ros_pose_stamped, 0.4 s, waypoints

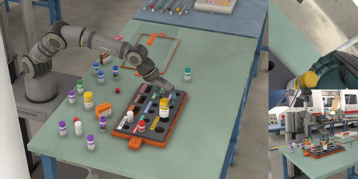R 640 -59 113, -1 1 -100, 100 1 -1, 29, tips 13 18 104, 17 60 105, 3 60 105. Camera 1003 -1361 1120, -29 77 -58, 94 34 -1
pose: {position: {x: 0.6399, y: -0.0594, z: 0.1127}, orientation: {x: -0.705, y: -0.709, z: 0.001, w: 0.009}}
gripper: {position: 0.0291}
thumb: {thumb_x: 0.0125, thumb_y: 0.0182, thumb_z: 0.1042}
index: {index_x: 0.0174, index_y: 0.0596, index_z: 0.1048}
middle: {middle_x: 0.0034, middle_y: 0.0602, middle_z: 0.1050}

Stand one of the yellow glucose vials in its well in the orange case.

pose: {position: {x: 0.6457, y: -0.0646, z: 0.1050}, orientation: {x: -0.708, y: -0.706, z: 0.001, w: 0.002}}
gripper: {position: 0.0146}
thumb: {thumb_x: 0.0138, thumb_y: 0.0363, thumb_z: 0.0997}
index: {index_x: 0.0169, index_y: 0.0480, index_z: 0.1019}
middle: {middle_x: 0.0039, middle_y: 0.0533, middle_z: 0.1030}
